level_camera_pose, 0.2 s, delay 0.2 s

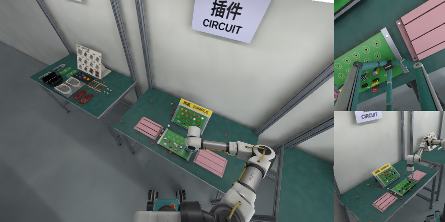R 160 1077 386, -3 100 -2, 1 -2 -100, 16, tips 0 -14 198, 11 7 198, -14 8 198. Base. Camera 1881, 0 81 58, 100 0 0
R540769346497600498501498400016t500500500i500500500m500500500 B500500500

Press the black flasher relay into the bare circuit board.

R540771346497600498501498400015t499522492i478486490m529478484
